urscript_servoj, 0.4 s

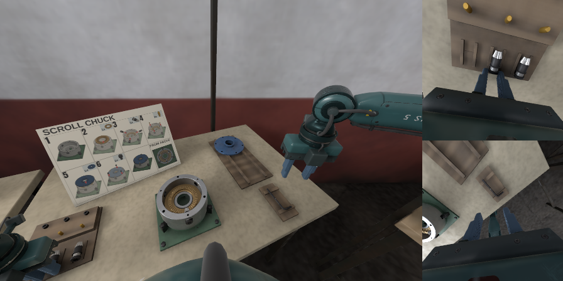R joints 116 57 -110 119 -77 85 -115, 391 -232 202, 0 0 -100, -10 -100 0, 46. L joints 78 113 -110 134 71 -65 48, 197 429 27, -1 0 -100, 40 -91 0, 21. Torso joints 429. Base. Camera 116 2 522, 80 2 -60, 2 -100 0
servoj([2.0305, 0.9886, -1.9253, 2.0743, -1.3416, 1.4872, -2.0136]) # right
rq_move(147) # right
servoj([1.3583, 1.9757, -1.9189, 2.3343, 1.2420, -1.1318, 0.8332]) # left
rq_move(207) # left
set_torso([0.429])
set_base([0.000, 0.000, 0.0000])

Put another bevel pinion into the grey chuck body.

servoj([2.0300, 0.9882, -1.9254, 2.0732, -1.3416, 1.4871, -2.0142]) # right
servoj([1.3643, 1.9825, -1.8450, 2.3717, 1.2899, -1.1984, 0.7942]) # left
rq_move(254) # left
